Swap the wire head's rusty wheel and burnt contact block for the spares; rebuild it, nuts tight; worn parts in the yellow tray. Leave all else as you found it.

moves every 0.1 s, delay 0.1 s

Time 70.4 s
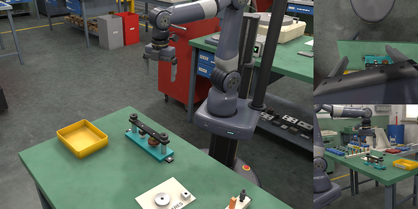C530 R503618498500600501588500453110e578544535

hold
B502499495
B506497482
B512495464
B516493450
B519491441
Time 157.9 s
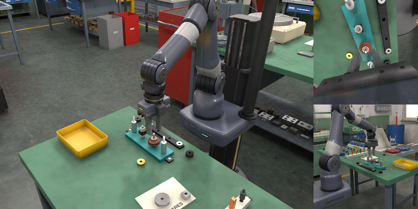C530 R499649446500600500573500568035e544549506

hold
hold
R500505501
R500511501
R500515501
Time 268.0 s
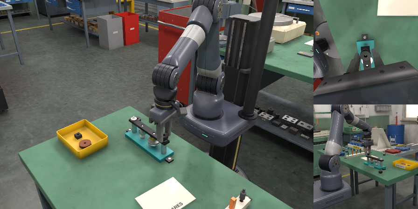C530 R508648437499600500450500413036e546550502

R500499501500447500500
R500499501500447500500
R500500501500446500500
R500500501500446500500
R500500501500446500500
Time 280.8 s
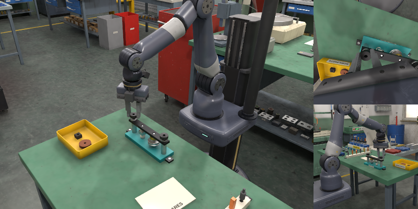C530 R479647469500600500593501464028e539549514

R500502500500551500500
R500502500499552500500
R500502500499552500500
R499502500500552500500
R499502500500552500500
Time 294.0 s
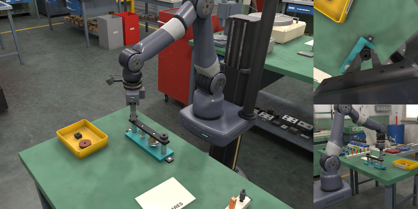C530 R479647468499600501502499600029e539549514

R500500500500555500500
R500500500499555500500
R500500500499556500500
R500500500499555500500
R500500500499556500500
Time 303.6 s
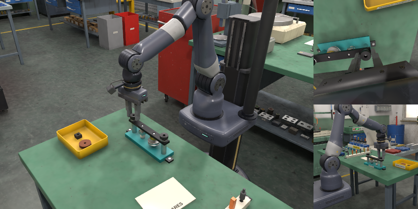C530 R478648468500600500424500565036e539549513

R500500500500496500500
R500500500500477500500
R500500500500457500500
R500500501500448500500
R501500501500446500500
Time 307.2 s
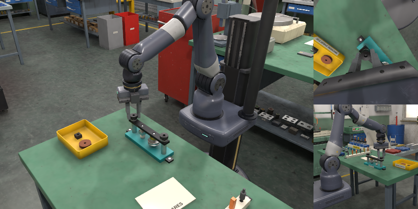C530 R479648468499600500598500520029e539549513

R500500500500554500500
R500500500499554500500
R499500500499555500500
R499500500499555500500
R499500500499554500500
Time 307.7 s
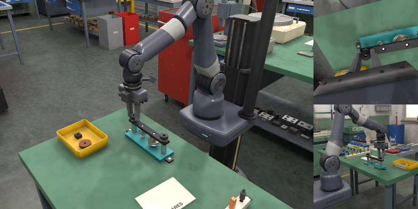C530 R479648468500600501567501426029e539549513

R499500500499553500500
R499500500499548500500
R499500500499541500500
R500500501500539500500
R500500501500539500500
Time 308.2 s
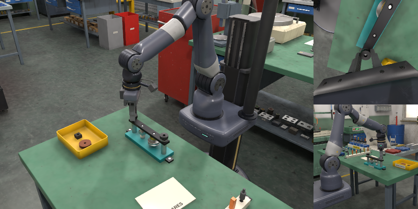C530 R478648468500600500485500401029e538549513

R500500500500539500500
R500500500500537500500
R501500500499524500500
R500500500499509500500
hold
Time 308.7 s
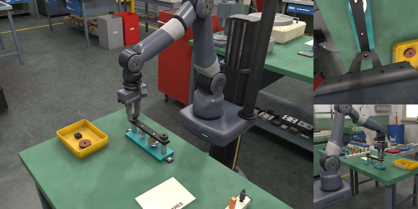C530 R479648468500600500435500424029e538549513

hold
R500500500500501500511
hold
hold
hold
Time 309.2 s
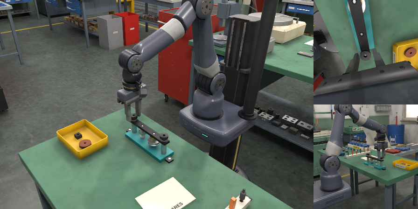C530 R478648468500600500434500425040e538549513

R500496501
R500490501
R501479502500500500540
R503466503500500500540
R509461508500500500540
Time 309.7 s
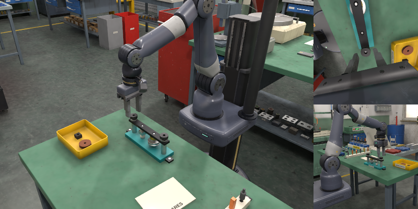C530 R479639469500600500434500425053e542548516

R517461515500500500540
R525470522500500500540
R530483527500500500539
R526496524
R517504516
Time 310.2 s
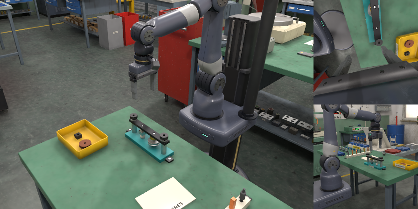C530 R491626480499600500434499425098e558544528

R508506507
hold
R500500501
hold
hold
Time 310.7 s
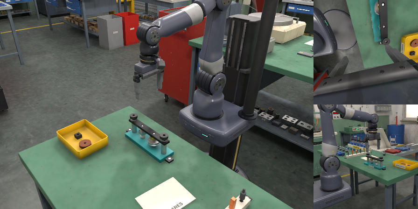C530 R493628482500600500434500425110e559544529

R500500500
hold
hold
hold
hold
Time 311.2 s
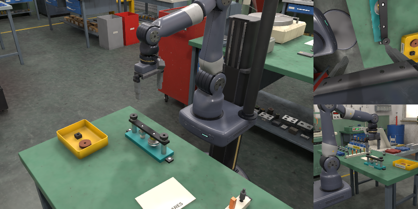C530 R493628482500600500434500425110e559544529

done
